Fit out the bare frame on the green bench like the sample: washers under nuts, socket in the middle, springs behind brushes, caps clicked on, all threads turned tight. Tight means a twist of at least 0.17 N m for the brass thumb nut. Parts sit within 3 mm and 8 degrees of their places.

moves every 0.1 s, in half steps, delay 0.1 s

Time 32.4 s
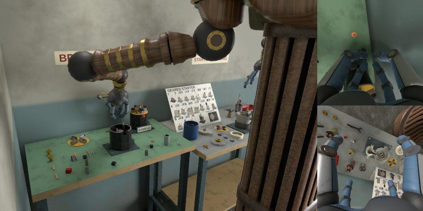C518 R677579618500600500402500483195t500390679i609500679m500609679r391500679e738544541 L442619567484593532408475528028t500524679i524500679m500476679r476500679e439530444

L499500497
L499504497
L499520497
L499540497e506518509
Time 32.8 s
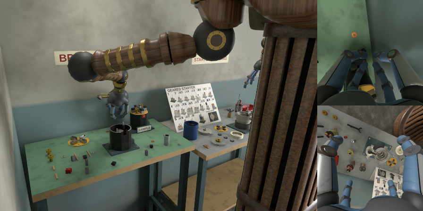C518 R677579618500600500402500483195t500390679i609500679m500609679r391500679e738544541 L442620567484593532408474528028t500524679i524500679m500476679r476500679e439530443

L499560494500502500500
L499570494
L501560496
L501542496t500498500i498500500m500503500r502500500
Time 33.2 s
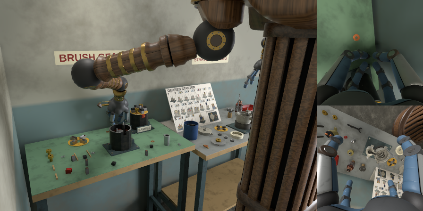C518 R677579618500600500402500483195t500390679i609500679m500609679r391500679e738544541 L441634567485593532408475529028t500524679i524500679m500476679r476500679e441536445

L501520496t500496500i495500500m500505500r504500500
Lt500496500r505500500
Lt500496500i495500500m500505500r505500500
Lt500496500i495500500m500505500r505500500
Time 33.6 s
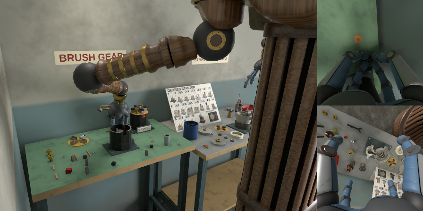C518 R677579618500600500402500483195t500390679i609500679m500609679r391500679e739544541 L442638567484593532408475529020t500520679i520500679m500480679r480500679e442540445

Lt500496500i495500500m500505500r505500500
Lt500496500i495500500m500505500r505500500
Lt500499500i498500499m500503499r502500499
Lt500496498i494500496m500507496r507500496
